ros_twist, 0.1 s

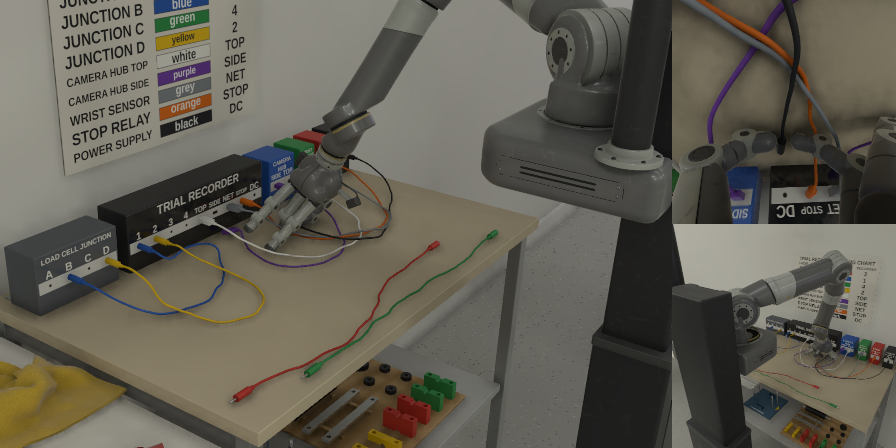R 664 -52 6, 42 5 -91, 2 100 6, 16, tips 0 -21 157, 30 123 159, 0 19 160, -30 124 157. Base. Camera -387 1323 761, 52 -76 -40, -82 -58 3

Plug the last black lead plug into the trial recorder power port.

twist: {linear: {x: 0.000, y: 0.000, z: 0.000}, angular: {x: 0.00, y: 0.00, z: 0.00}}
gripper: {position: 0.009}
thumb: {thumb_x: 0.000, thumb_y: 0.000, thumb_z: 0.000}
index: {index_x: 0.000, index_y: 0.000, index_z: 0.000}
middle: {middle_x: 0.000, middle_y: -0.018, middle_z: 0.000}
ring: {ring_x: 0.000, ring_y: 0.000, ring_z: 0.000}
cmd_vel: {linear: {x: 0.000, y: 0.000}, angular: {z: 0.00}}
